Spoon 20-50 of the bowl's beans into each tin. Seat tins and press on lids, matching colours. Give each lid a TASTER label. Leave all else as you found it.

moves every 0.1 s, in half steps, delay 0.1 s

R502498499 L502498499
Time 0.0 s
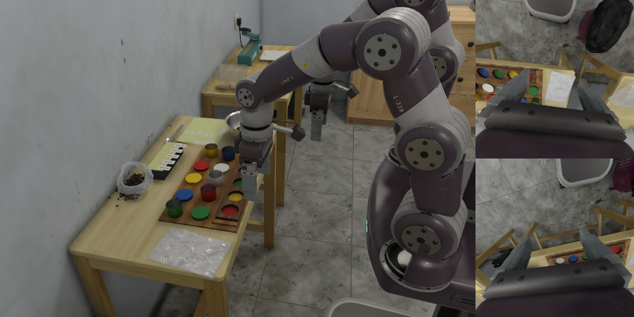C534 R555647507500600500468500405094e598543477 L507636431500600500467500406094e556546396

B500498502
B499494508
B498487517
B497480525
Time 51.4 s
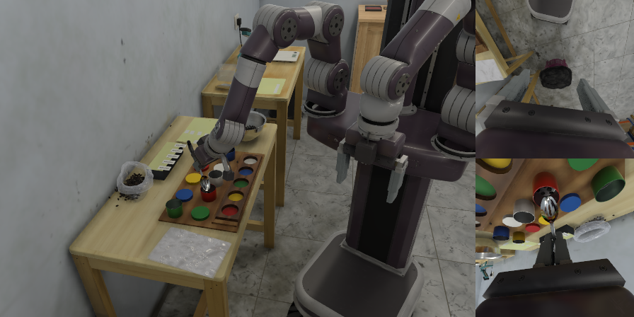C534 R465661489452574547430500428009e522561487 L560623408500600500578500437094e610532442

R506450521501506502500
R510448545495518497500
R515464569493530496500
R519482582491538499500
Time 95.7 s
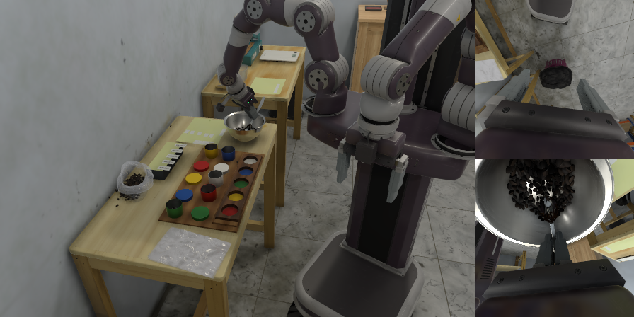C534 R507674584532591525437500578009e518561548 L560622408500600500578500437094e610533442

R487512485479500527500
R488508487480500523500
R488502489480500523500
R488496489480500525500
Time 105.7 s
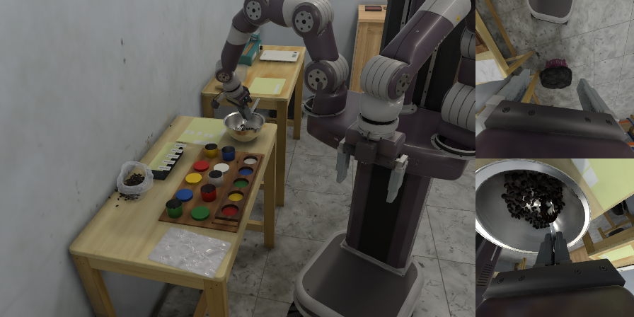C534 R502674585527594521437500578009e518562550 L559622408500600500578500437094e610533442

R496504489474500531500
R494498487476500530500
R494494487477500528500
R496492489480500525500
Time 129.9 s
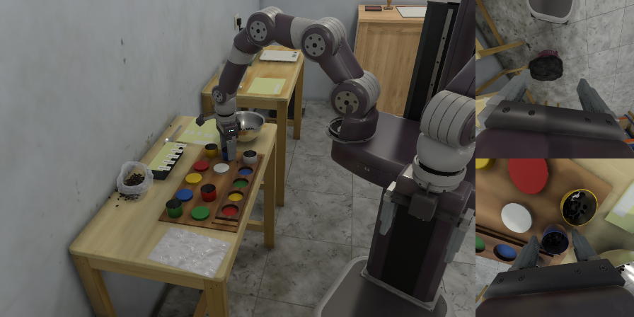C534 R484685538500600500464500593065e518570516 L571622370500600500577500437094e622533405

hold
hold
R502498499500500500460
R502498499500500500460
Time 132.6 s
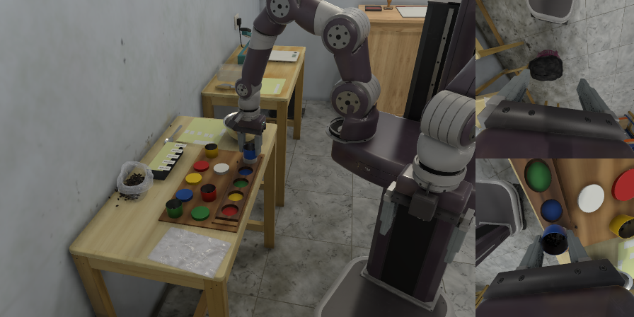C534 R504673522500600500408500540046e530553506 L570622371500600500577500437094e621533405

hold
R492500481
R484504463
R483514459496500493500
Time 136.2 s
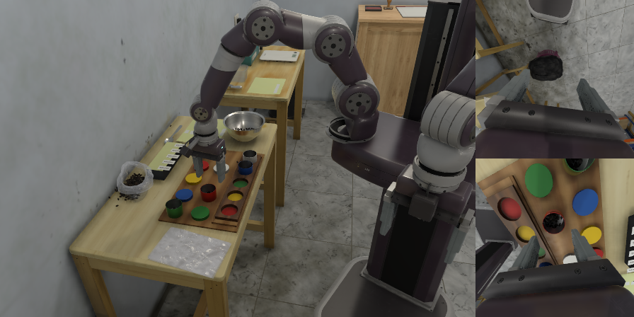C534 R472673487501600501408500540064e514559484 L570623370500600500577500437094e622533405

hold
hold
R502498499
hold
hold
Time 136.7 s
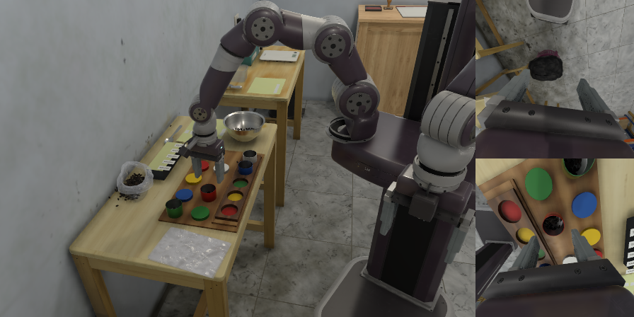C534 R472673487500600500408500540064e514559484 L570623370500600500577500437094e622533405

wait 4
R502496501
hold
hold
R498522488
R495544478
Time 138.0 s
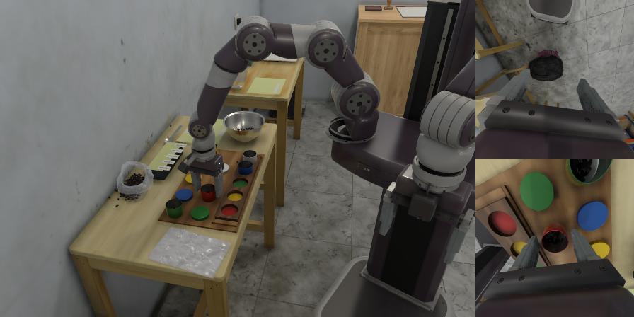C534 R471685483501600500409500540064e508568483 L570623370500600500577500437094e622533405

R502498501
hold
R500498500500500500460
R502498499500500500460
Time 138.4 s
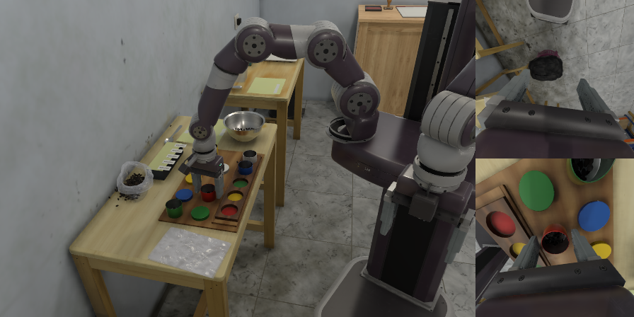C534 R471685483500600500409500540048e508568483 L570623370500600500577500437094e622533405

R502498499500500500460
R502498499500500500490
R502498501500500500490
R502498501499500502490
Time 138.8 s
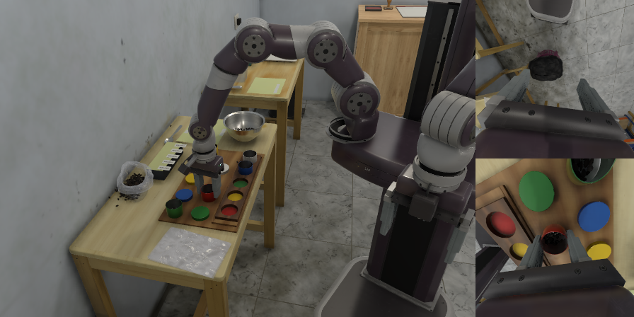C534 R471685483501600500408500540047e508568483 L570623370500600500577500437094e622533405

hold
R502498499500500500500
hold
hold
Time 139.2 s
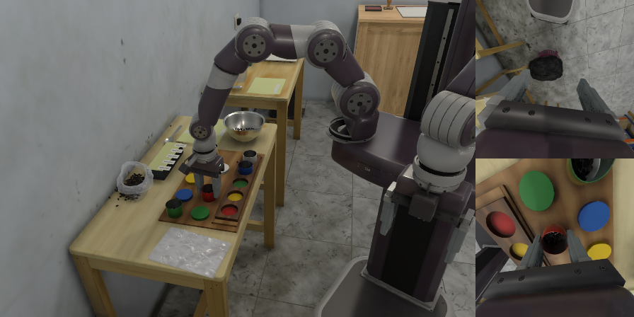C534 R471685483500600500409500540047e508568483 L570623370500600500577500437094e621533405

hold
R502474501
R504452499
R511440495500490500500
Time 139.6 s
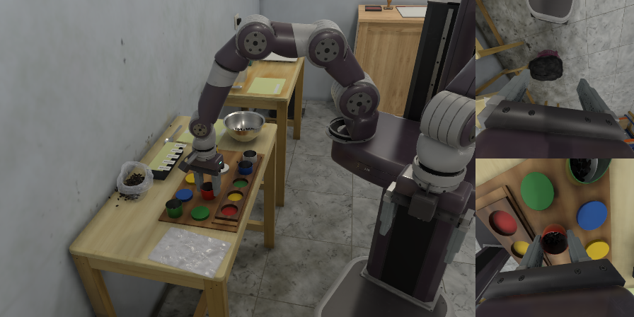C534 R471680483500600500409500540047e511564483 L570623370500600500577500437094e622533405

R520442490500478500500
R531464484499468498500
R538488480499458498500
R539500478500454500500
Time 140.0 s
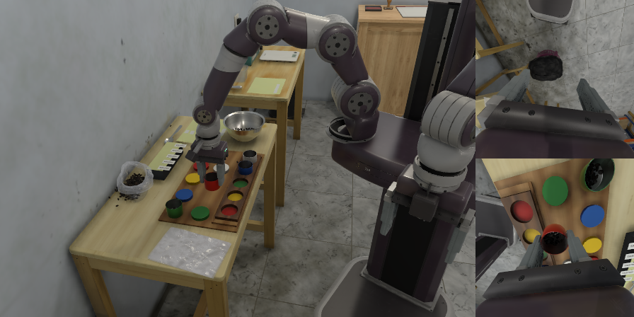C534 R478672480500600500401500513047e516557481 L570623370500600500577500437094e621533405

R539500478500456500500
R539500478500456500500
R536500481500460500500
R521498487499476498500
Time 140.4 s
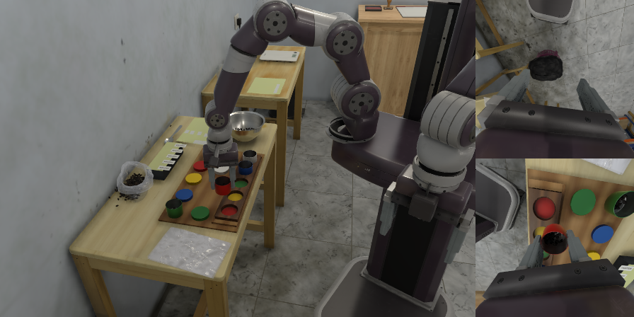C534 R485673475499600500401499485047e520554478 L570623370500600500577500437094e621533405

R507498496499492498500
hold
R502498501
hold
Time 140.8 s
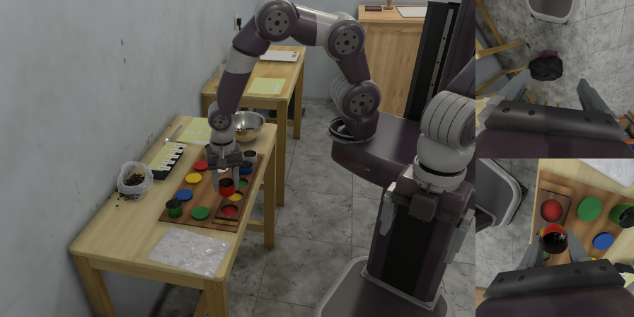C534 R485673475500600500402500481047e520554478 L570623370500600500577500437094e621533405

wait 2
R507500481
R511504461
R510512457502500493500
R508522464502500485500
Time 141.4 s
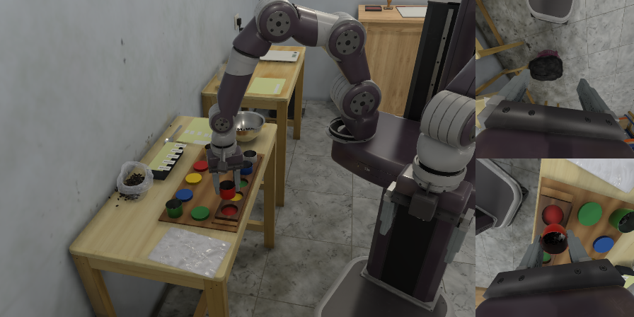C534 R487674470501600501402501482047e519556473 L570622370500600500577500437094e621533405

R505528475502500479500
R503528489503500476500
R501522496504500478500
R501516498504500484500
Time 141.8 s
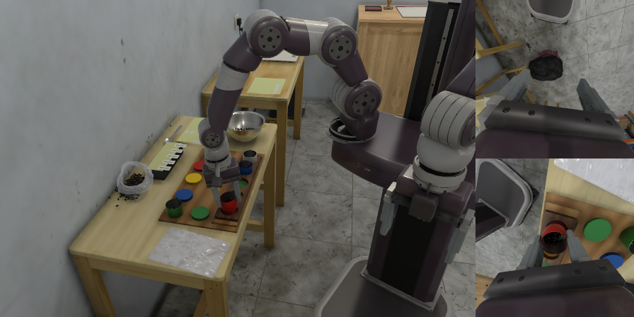C534 R487680465518598503403518482047e511564470 L570623370500600500577500437094e622533405

R498508499
R496502499499500502500
R500500500496500516500
R504502501496500526500
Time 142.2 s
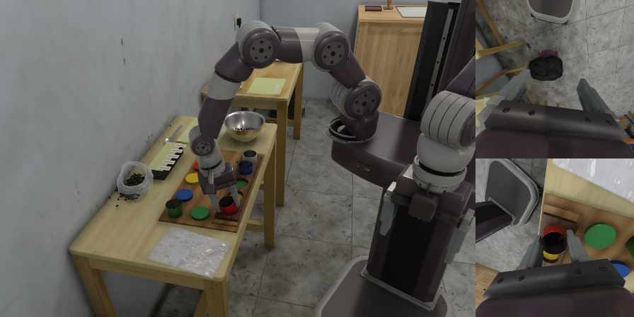C534 R486682465521598504404521482047e511565470 L570623370500600500577500437094e622533405

R507506502494500529500
R509508501496500526500
R504504501496500516500
R504500501
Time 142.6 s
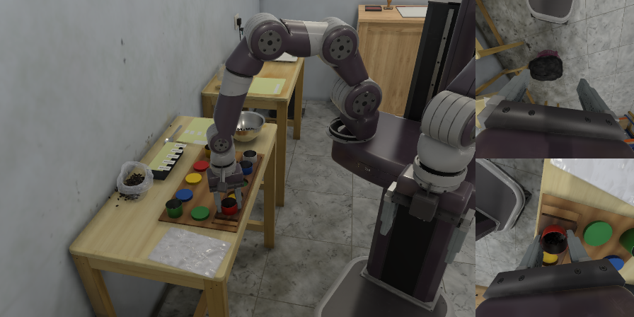C534 R487684465501600500402501481047e515562471 L571622370500600500577500437094e621533405

R502498501500500500500
hold
hold
R502500499500500500511
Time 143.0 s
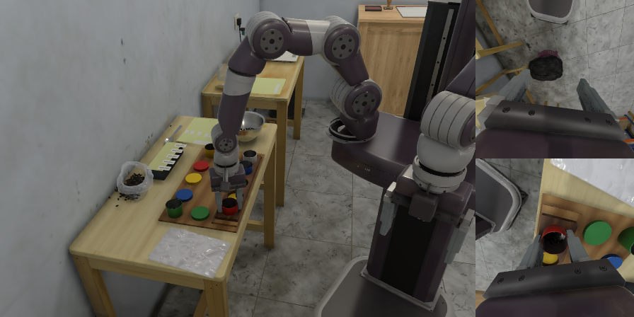C534 R488684465500600500402500481047e515562471 L570623370500600500577500437094e621533405

hold
R502496501
R501476502
R498452501500500500506
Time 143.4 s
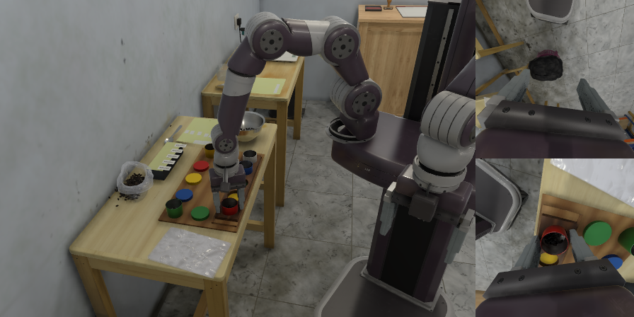C534 R488683465500600500402500481058e516561471 L570623370500600500577500437094e622533405

R470452503
R433468508
R412482512500500500500
R406488514
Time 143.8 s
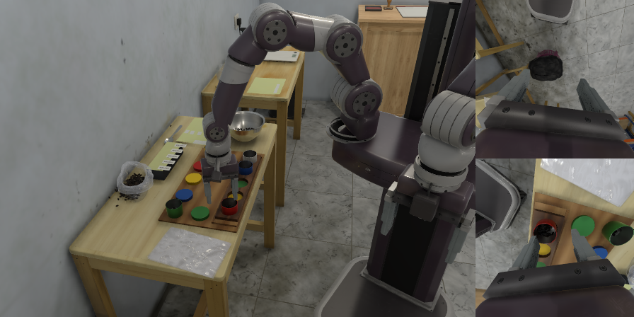C534 R475675466501600500402501481064e514560473 L571623370500600500577500437094e622533405

R405490512
R407490512
R414492512
R421492509
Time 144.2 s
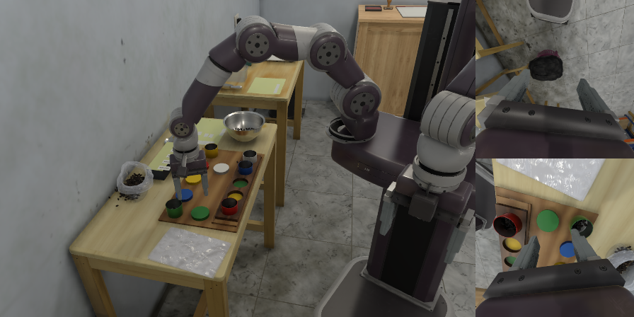C534 R457673469501600500402501481064e505568475 L570622370500600500577500437094e622533405

R448494508
R480496504
hold
hold
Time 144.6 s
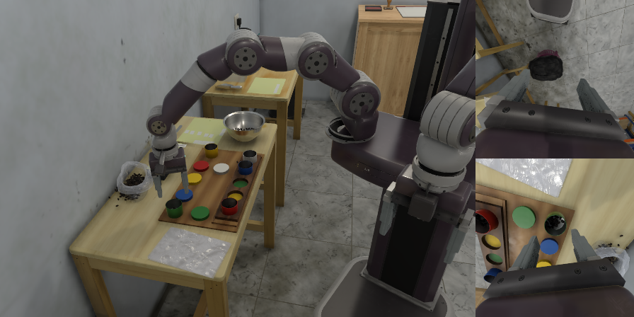C534 R447673470501600500402501481064e502572475 L570623370500600500577500437094e622533405

hold
hold
R502522487
R503544476
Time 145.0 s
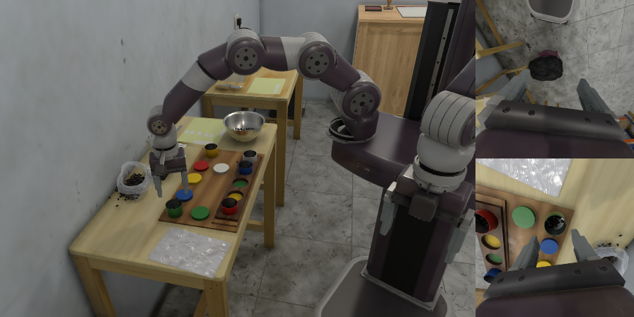C534 R447673470500600500402500481064e502574475 L570622370500600500577500437094e622533405

R502554480
R501548491
R501528498
R502508499
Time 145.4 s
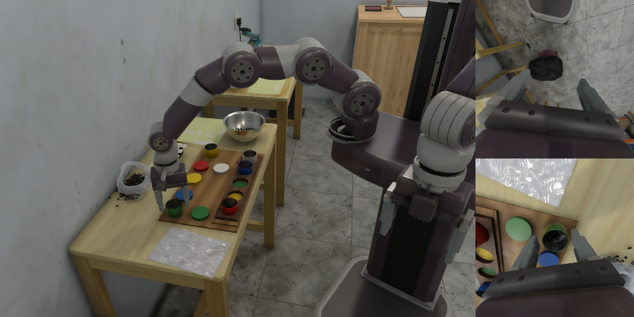C534 R447684466501600500402501481064e499581473 L570623370500600500577500437094e622533405

hold
hold
R502496501500498500460
R502498501500498500460
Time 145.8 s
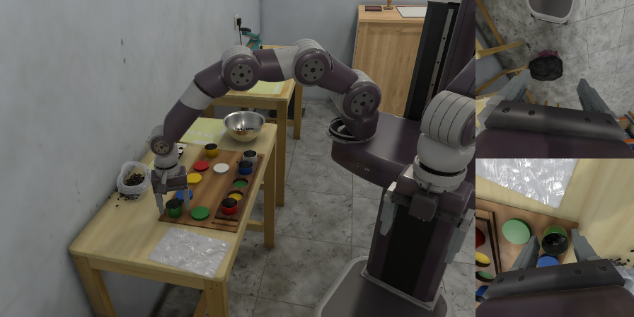C534 R447685466500600500402500481047e499581473 L570623370500600500577500437094e622533405

R502498499500500500460
R502498499500500500490
R502498499501500502490
R502498501501500502490
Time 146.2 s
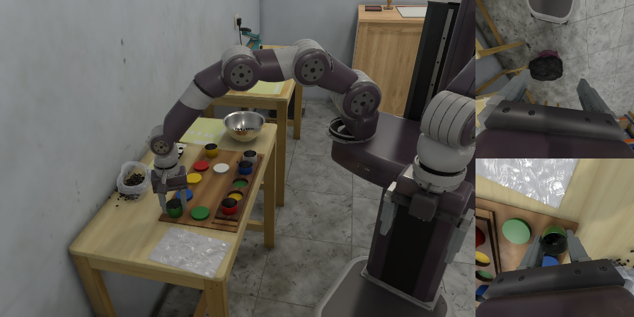C534 R447685466500600500402500480046e499581473 L570622370500600500577500437094e622533405

hold
hold
hold
hold
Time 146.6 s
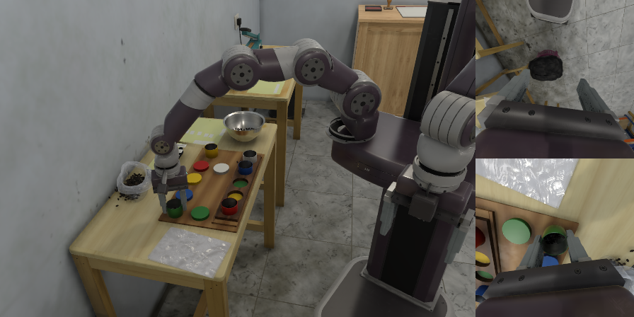C534 R447685466500600500402500481046e499581473 L570623370500600500577500437094e622533405

R502468499500500500500
R505440503500502500500
R527434519500506500500
R552448539500510500500
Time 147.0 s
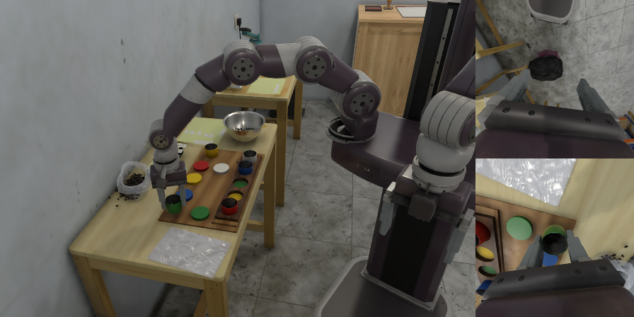C534 R450676468499600500402499483046e503572474 L570623370500600500577500437094e622533405

R569470554499516498500
R581490565499518498500
R586500568499520498500
R586500568502520499500
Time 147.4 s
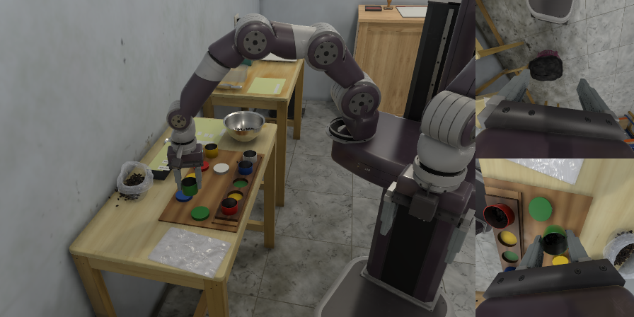C534 R465672481499600499400499495046e511561481 L570622370500600500577500437094e622533405

R586500568502520499500
R588500567501520498500
R588500567501518498500
R586500568502518499500
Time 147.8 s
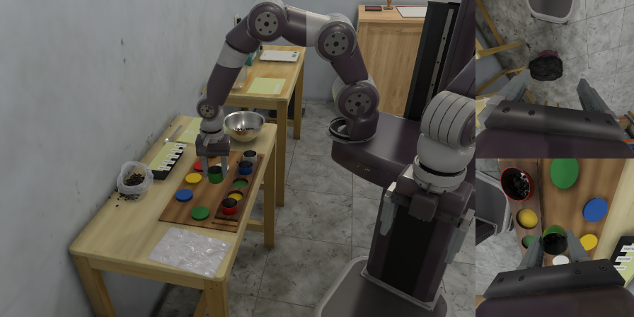C534 R481673493500600499400500508046e520555490 L570622370500600500577500437094e621533404

R581500565502518499500
R572500557501516498500
R547498536501510498500
R519498513
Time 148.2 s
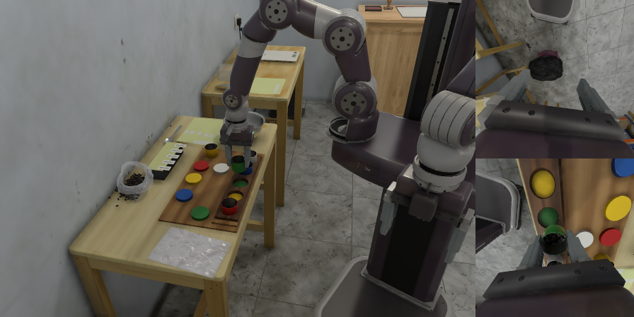C534 R497673506500600500402500520046e526552497 L571622370500600500577500437094e621533405

hold
hold
hold
hold
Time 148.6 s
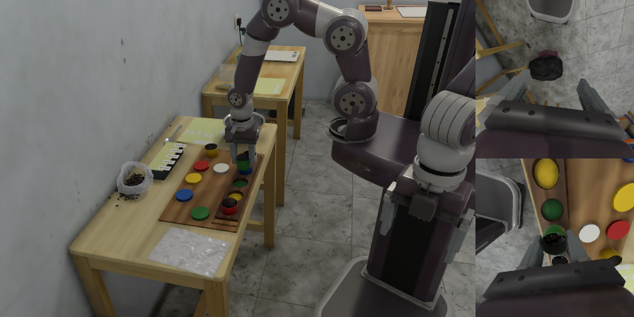C534 R498673507500600500402500521046e526552497 L570622370500600500577500437094e621533405

R496500480
R492504459
R490512455498500492500
R492520461495500485500
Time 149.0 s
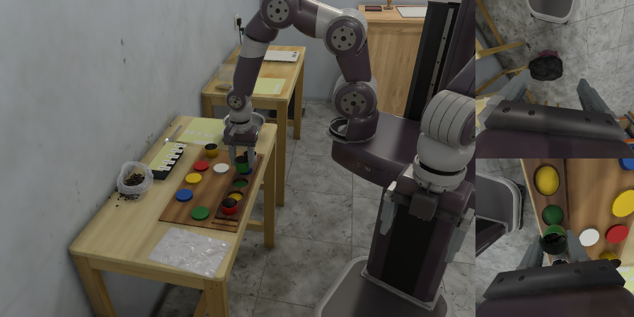C534 R496674500503600500402503521046e523554493 L571622370500600500577500437094e622533405

R494528475494500479500
R496530487493500477500
R498524494494500479500
R499516498497500484500
